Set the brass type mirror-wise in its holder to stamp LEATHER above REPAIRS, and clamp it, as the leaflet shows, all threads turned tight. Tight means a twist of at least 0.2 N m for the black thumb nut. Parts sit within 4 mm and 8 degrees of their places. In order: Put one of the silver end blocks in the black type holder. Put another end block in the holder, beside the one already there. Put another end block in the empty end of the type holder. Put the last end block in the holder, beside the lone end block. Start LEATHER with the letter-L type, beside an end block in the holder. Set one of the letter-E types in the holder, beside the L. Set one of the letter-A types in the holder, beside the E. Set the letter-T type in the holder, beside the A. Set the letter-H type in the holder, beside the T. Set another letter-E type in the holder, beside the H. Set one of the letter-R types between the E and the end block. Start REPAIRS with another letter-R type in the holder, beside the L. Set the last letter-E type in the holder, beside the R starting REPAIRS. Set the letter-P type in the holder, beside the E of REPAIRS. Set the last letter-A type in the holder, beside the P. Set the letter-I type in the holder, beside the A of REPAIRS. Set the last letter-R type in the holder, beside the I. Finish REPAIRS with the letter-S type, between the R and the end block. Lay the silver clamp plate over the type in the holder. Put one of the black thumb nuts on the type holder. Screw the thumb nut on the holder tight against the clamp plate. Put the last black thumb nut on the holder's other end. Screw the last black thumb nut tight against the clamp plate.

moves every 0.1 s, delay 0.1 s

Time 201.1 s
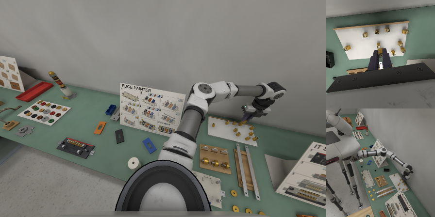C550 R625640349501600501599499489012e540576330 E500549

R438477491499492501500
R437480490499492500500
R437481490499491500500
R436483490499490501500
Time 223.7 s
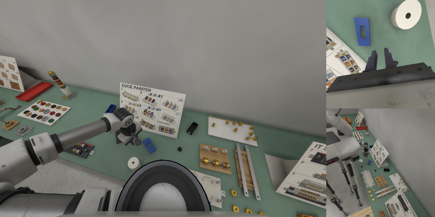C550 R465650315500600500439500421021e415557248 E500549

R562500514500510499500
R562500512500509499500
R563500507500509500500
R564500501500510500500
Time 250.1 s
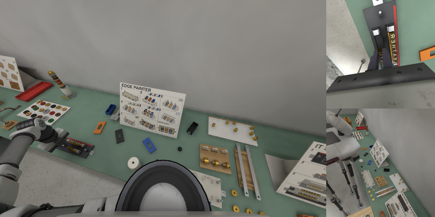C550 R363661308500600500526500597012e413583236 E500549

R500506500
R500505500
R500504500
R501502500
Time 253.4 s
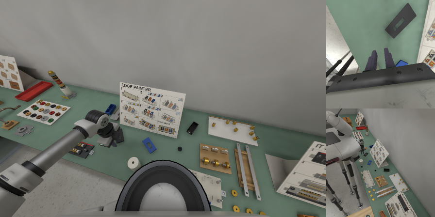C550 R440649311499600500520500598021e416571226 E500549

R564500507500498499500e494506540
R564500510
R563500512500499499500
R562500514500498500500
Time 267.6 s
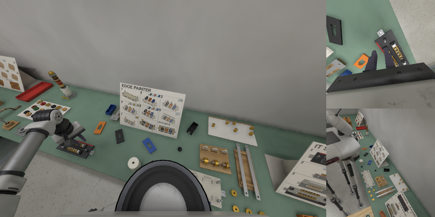C550 R392647311499600501437500422021e416585224 E500549

R563484504500529499500
R563482505500530499500
R562481505500531499500
R562480505500532499500e496492515
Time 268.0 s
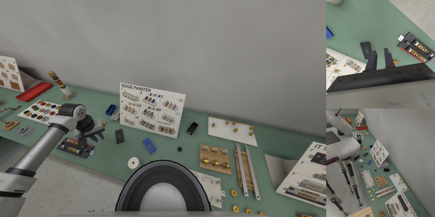C550 R420640313499600500411500455021e416581223 E500549

R562479505500533499500e495493521
R562479505499533499500
R562480505499534500500
R562482506500535500500
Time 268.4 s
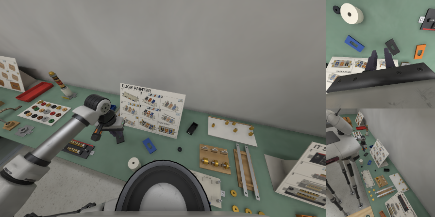C550 R446631316500600500400500502021e414578232 E500549

R562484508500534499500
R563487509500534499500e501496556
R564490510500534499500e507498565
R565494511500534499500
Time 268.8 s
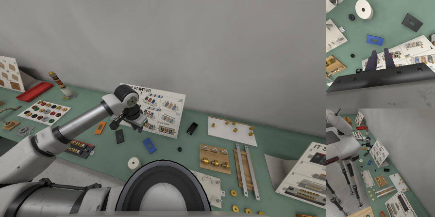C550 R473624319499600500414499552021e413573253 E500549

R564497512500533499500
R563501513500532499500
R563504515500531499500
R562506518500530500500
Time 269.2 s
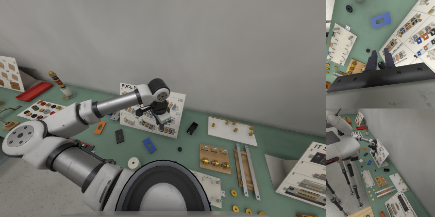C550 R501622325500600500450500587021e421571284 E500549

R560508521500529500500
R558510525500527499500
R556513529500526499500e550509547
R553516533501524499500e550512540
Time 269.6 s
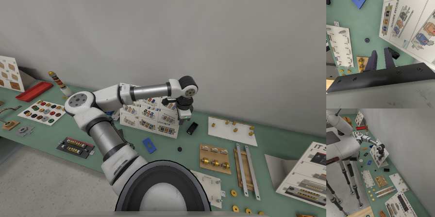C550 R527626334499600499492501600021e441571312 E500549

R549519536501522499500e548514533
R543526535501520500500
R536532531501517500500
R521534519500513499500
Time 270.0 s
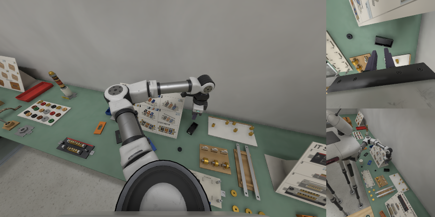C550 R549634349499600499527501596021e462577327 E500549

R506530508500508499500
R499518503501504499500
R499506501
R500501500
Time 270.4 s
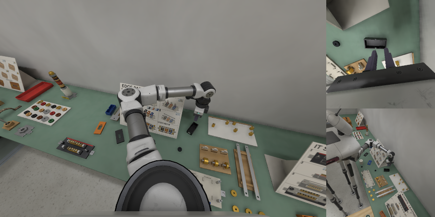C550 R554646354500600499540501592021e468583330 E500549

hold
B500499499
B501495489
B502488472
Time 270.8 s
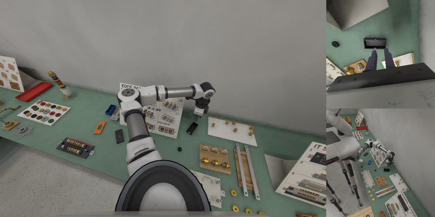C550 R554647354500600500540500592021e467583330 E500549

B503482458
B504480454
B504484462
B502491478
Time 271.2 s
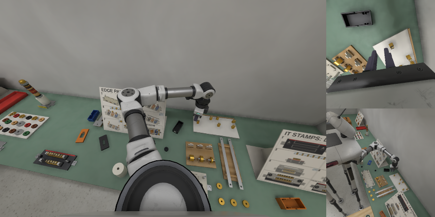C550 R554647354500600500540500592021e464583329 E500549

hold
hold
hold
hold
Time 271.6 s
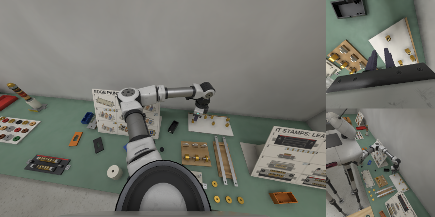C550 R554646354500600500540500592021e468583330 E500549

hold
hold
R503500501500501500500
R517502504500505500500
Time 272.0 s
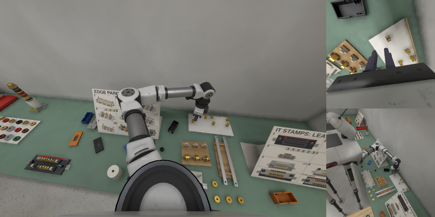C550 R554647354500600500540500591021e468583330 E500549

R533503507500511500500
R547505510500520500500
R555505512500527500500
R559505513501531500500
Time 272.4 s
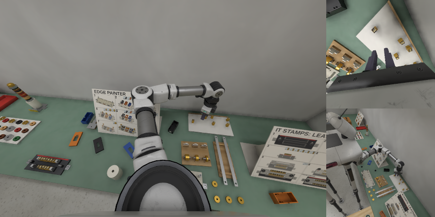C550 R570648358500600499560501580021e480583334 E500549

R560505513501534500500
R560504513501535500500
R559504514501534500500
R557505513501530499500
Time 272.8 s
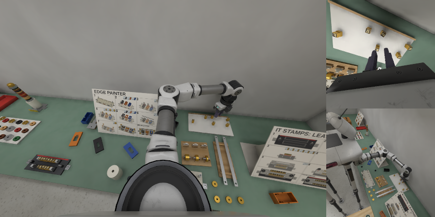C550 R596650364499600499591501541021e508584337 E500549

R554507512501526499500
R541510510501519500500
R527511506501512500500
R513507503
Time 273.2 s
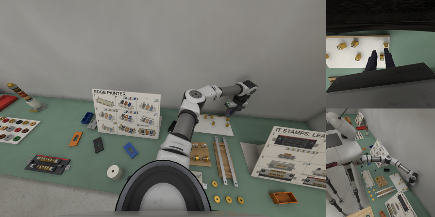C550 R616654369499600499600501508021e534586332 E500549

R503502502
hold
hold
R500500500
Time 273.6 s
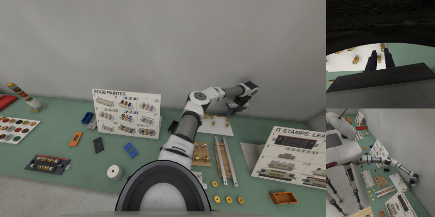C550 R618655370500600500600500505021e538587330 E500549

hold
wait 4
R503508497
R506516495500501500500
R505516496
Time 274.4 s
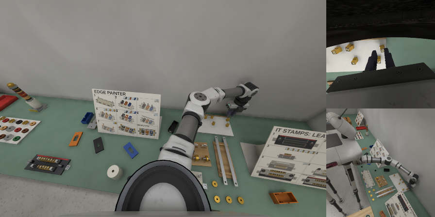C550 R619657369500600500600500505021e539587330 E500549

R501512499
R500510500
R500510500
R500508500
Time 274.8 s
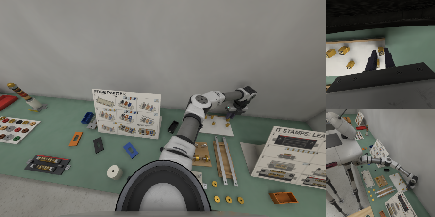C550 R620662368500600500600500505021e540590329 E500549

R500505500
hold
R500501500
R500500500499500500479
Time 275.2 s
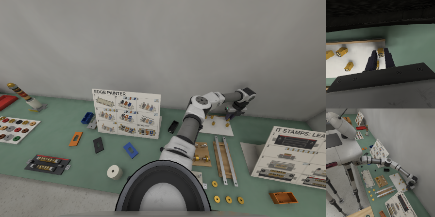C550 R620664368500600500600500504021e541591328 E500549

R500500500
hold
hold
hold
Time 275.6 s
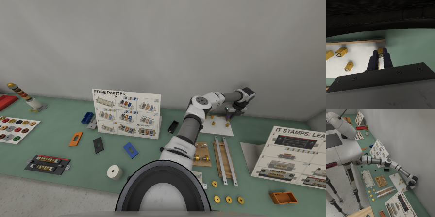C550 R620664368500600499600500504013e541592328 E500549

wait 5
R499500500
hold
hold
hold
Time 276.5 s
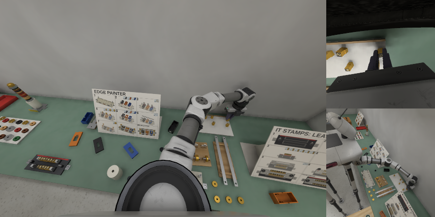C550 R620664368500600499600500504012e540592328 E500549

R499482500
R495464498500499500500
R479463489500497499500
R461473479500496500500e442489519
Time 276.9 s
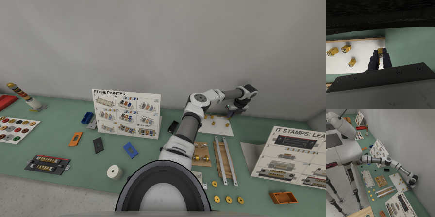C550 R619657368500600500600500505012e538588330 E500549

R448481473500495500500e436493518
R444486470499494500500
R441491469499493501500
R441492469499492501500
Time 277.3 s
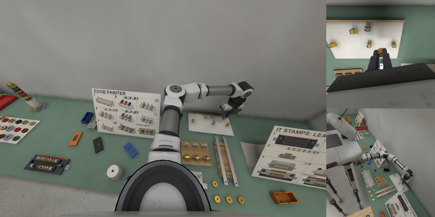C550 R599647357501600501599499513012e511582337 E500549

R441494469499491501500
R441495469499491500500
R441496469499491500500e441499487
R440496470499491501500e440501482
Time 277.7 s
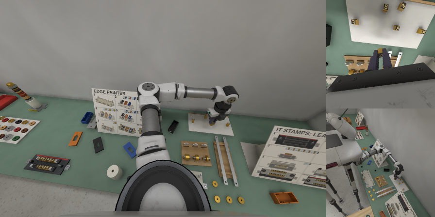C550 R573644343501600501597499525012e483580335 E500549

R440496472499490501500
R440496473499490500500
R438497476499490500500
R437496479499489500500
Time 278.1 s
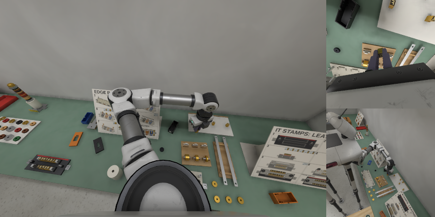C550 R547643330500600501592499539012e457580325 E500549

R436497485499489501500
R435498492499489501500e444499442
R434499499499489500500
R433500504500490500500
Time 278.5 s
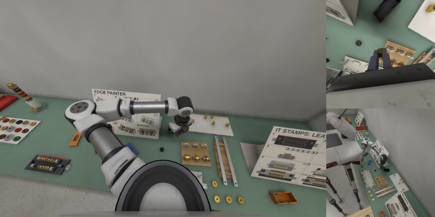C550 R519642323500600500585500553012e432579303 E500549

R433500502500490501500
R434500497500490501500
R434500494500490501500e481499431
R434500494500490501500
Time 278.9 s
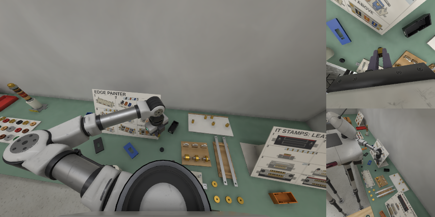C550 R490642322501600500575499566012e416577272 E500549

R434500497500491500500
R433500502500492500500
R434501505500492501500
R435501507500492501500e502501475
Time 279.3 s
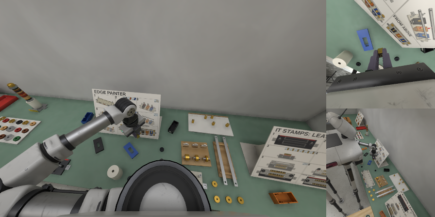C550 R461642321501600500566499575012e413576245 E500549

R436501509500493501500e501503483
R438500509500495500500e502502490
R448502507500496501500
R462503506500497501500
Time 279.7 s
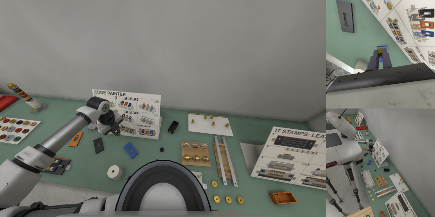C550 R433642324501600500558500582012e413577236 E500549

R479500504500498501500
R493501501
R499500501
hold
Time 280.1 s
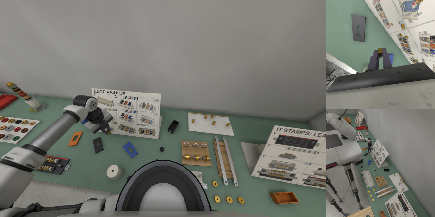C550 R422642325500600500555500583012e413576236 E500549

hold
hold
B500502503
B498507515
B496514532
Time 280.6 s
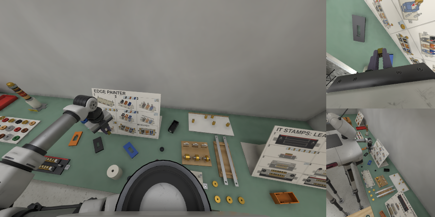C550 R422642325500600500555500583012e413576236 E500549

B494519544
B494520545
B496516536
B498508518
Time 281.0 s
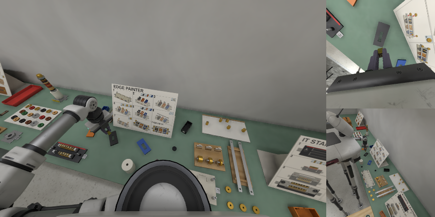C550 R423642325500600500555500583012e414576236 E500549

hold
hold
hold
hold
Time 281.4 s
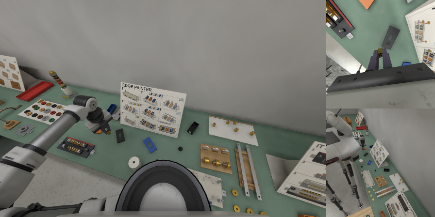C550 R422642325500600500555500583012e413576236 E500549

hold
hold
R482502496500498500500
R463505493500497500500
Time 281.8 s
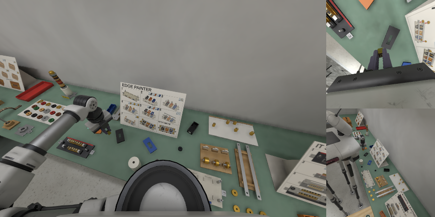C550 R422642325500600500555500583012e413576236 E500549

R449507490500495500500
R441507488500492500500
R437505487500491500500
R436504487500490501500
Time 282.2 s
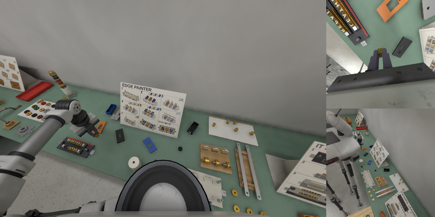C550 R402644321501600500548500588012e414577232 E500549

R437504488500490501500
R437505488500490501500
R439510488500491501500
R445516489500493501500
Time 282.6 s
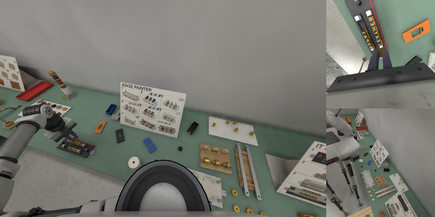C550 R374646315501600500534500594012e413579234 E500549

R462521492500495501500
R479523497500497501500
R492514500
R498505500
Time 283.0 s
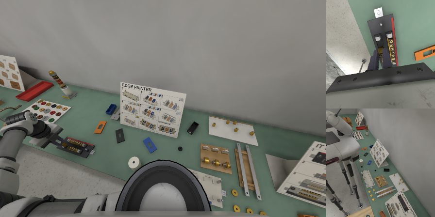C550 R357655311501600500527500596012e413584241 E500549

hold
hold
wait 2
R501499500
hold
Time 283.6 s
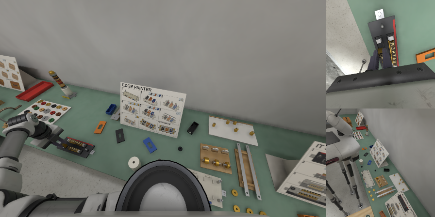C550 R357656311500600500527500596012e413585242 E500549

R500500500500499500500
R500500501
hold
hold
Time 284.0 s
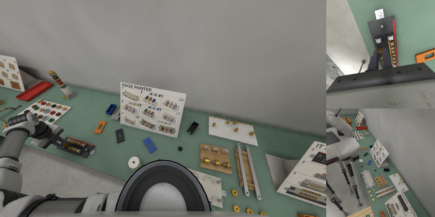C550 R357656311500600500526500597012e413585242 E500549

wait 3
R499501499
R498503499
R499508499
R500512500
R500512500
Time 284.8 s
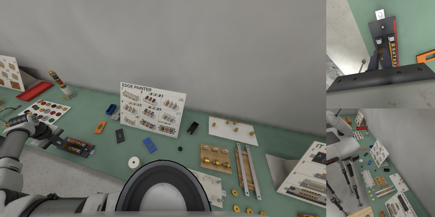C550 R356657311500600500526500597012e413585242 E500549

R500511500
R500508500
R500506500
R500505500
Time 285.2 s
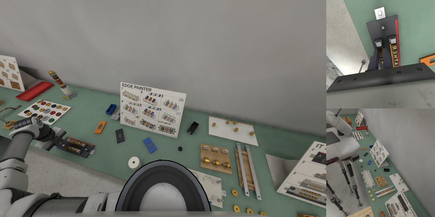C550 R356662311500600500526500597012e413588243 E500549

R500504500
R501503499
R503502499
hold
